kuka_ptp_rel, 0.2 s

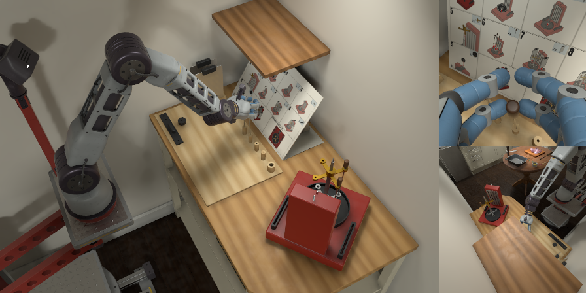R joints 7 28 120 119 33 -56, 935 46 205, 72 40 -57, 49 -87 1, 4, tips 18 -10 146, 18 10 147, -18 12 144, -18 -13 144. Torso joints 391. Base. Camera 336 -1010 1421, 26 59 -77, 89 -45 -5

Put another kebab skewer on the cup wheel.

PTP_REL {A1 -0.02, A2 -0.67, A3 -0.12, A4 -1.02, A5 -0.38, A6 1.24}
GRIP(3.5)
